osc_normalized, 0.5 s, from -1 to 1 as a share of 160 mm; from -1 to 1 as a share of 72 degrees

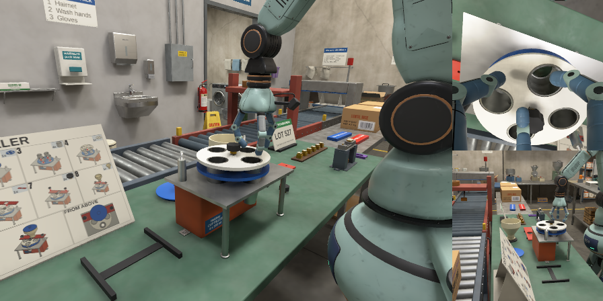R 315 -78 237, 0 0 -100, 45 89 0, 58, tips 0 -39 146, 34 20 147, -32 10 145. Base. Camera 101 548 426, 41 -86 -30, -90 -44 2

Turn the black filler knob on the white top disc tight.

[0.144, 0.113, -0.006, 0.000, 0.000, 0.000, 0.13, 0.000, 0.000, 0.000, 0.000, 0.000, 0.000, -0.019, 0.055, 0.006, -0.002, 0.000, 0.000]
